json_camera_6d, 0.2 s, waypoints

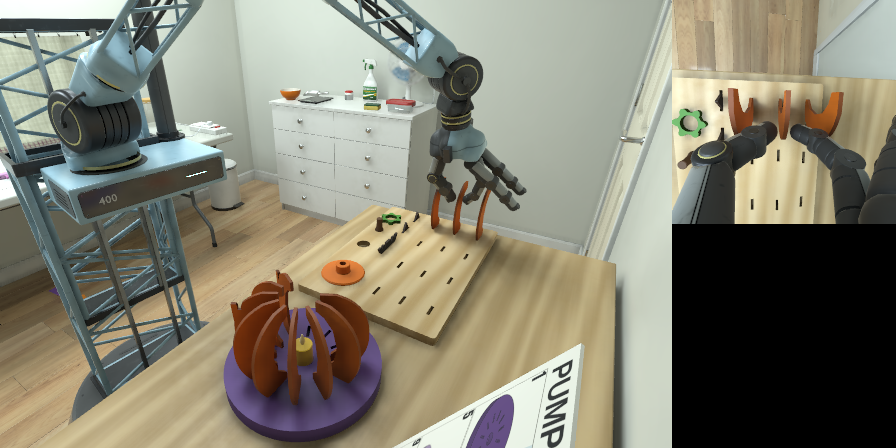R 289 -68 896, 22 79 57, 82 17 -55, 15, tips 0 -20 176, 30 125 157, 0 18 178, -30 124 157. Camera 475, -1 -89 -46
{"arm": {"position": [0.289, -0.068, 0.896], "rotation": [0.528, -0.590, 0.610, 0.820, 0.170, -0.546], "gripper": 0.015, "thumb": [0.000, -0.020, 0.176], "index": [0.030, 0.125, 0.157], "middle": [0.000, 0.018, 0.178], "ring": [-0.030, 0.124, 0.157]}}

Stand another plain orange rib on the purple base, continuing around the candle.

{"arm": {"position": [0.289, -0.068, 0.896], "rotation": [0.529, -0.591, 0.610, 0.820, 0.169, -0.547], "gripper": 0.014, "thumb": [0.000, -0.019, 0.175], "index": [0.030, 0.125, 0.157], "middle": [0.000, 0.017, 0.178], "ring": [-0.030, 0.124, 0.157]}}
